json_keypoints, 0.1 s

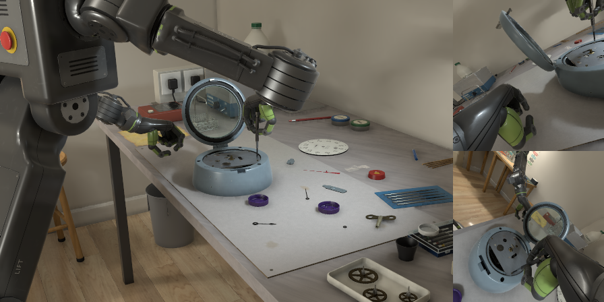R 460 -208 128, 4 11 -99, 17 98 12, 0, tips 18 36 106, 19 53 108, 6 45 62, -10 43 56, -22 42 51. L 449 78 26, 22 -29 -93, -91 29 -31, 3, tips 17 -34 107, 18 -60 107, 6 -43 74, -10 -40 66, -21 -39 59. Base. Camera -620 -997 554, 73 60 -33, 62 -78 -4
{"right": {"points": [455.6, -221.1, 247.0, 458.6, -217.6, 126.7, 462.1, -198.1, 129.0], "thumb": [17.6, 35.6, 106.1], "index": [18.9, 53.2, 108.1], "middle": [6.4, 45.3, 62.1], "ring": [-9.8, 43.1, 55.6], "little": [-21.8, 42.0, 50.9]}, "left": {"points": [422.5, 112.7, 137.6, 439.1, 80.9, 22.5, 459.6, 74.4, 29.5], "thumb": [17.4, -33.9, 106.6], "index": [18.3, -59.6, 107.4], "middle": [6.1, -43.4, 74.2], "ring": [-10.0, -40.2, 66.2], "little": [-21.4, -39.3, 59.4]}, "base": [0.0, 0.0, 0.000]}

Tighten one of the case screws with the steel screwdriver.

{"right": {"points": [455.9, -221.0, 246.8, 458.9, -217.6, 126.5, 462.4, -198.1, 128.8], "thumb": [18.6, 40.6, 103.2], "index": [20.1, 47.9, 104.2], "middle": [6.4, 45.4, 62.1], "ring": [-9.9, 43.2, 55.2], "little": [-21.4, 42.1, 51.0]}, "left": {"points": [423.1, 112.7, 137.3, 439.4, 81.0, 22.1, 460.2, 74.3, 29.2], "thumb": [17.3, -33.7, 106.7], "index": [18.2, -59.8, 107.5], "middle": [6.0, -43.3, 73.4], "little": [-21.1, -39.3, 59.5]}, "base": [0.0, 0.1, 0.000]}
